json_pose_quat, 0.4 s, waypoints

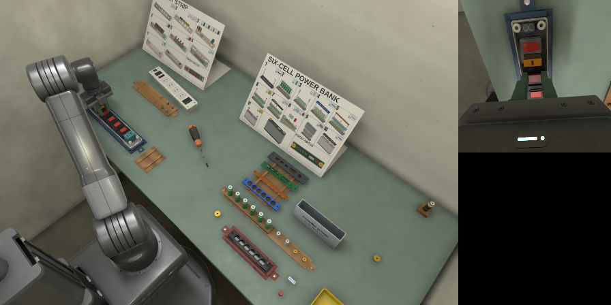R 322 560 872, 0 -1 -100, 100 0 0, 23. Base. Camera 31 -435 1944, 39 38 -84, 70 -72 1
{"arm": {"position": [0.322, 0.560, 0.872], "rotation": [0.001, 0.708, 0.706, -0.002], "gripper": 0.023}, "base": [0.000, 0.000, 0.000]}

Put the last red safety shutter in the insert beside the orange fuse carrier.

{"arm": {"position": [0.322, 0.560, 0.869], "rotation": [0.002, 0.709, 0.705, -0.003], "gripper": 0.033}}
